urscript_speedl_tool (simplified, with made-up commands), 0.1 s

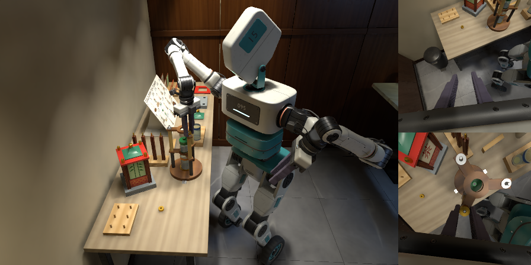R -73 763 1129, 0 100 -1, 72 0 70, 25. L 246 692 733, -47 87 16, 32 0 95, 36. Base. Camera 1060, -2 56 83, 100 3 0

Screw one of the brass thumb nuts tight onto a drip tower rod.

right: speedl(in_tool([0.000, 0.000, 0.000, 0.00, 0.00, 0.23]), a=5)
right: rq_move(174)
left: speedl(in_tool([0.000, 0.000, 0.000, 0.00, 0.00, 0.00]), a=5)
left: rq_move(183)
set_base([0.000, 0.000, 0.00])
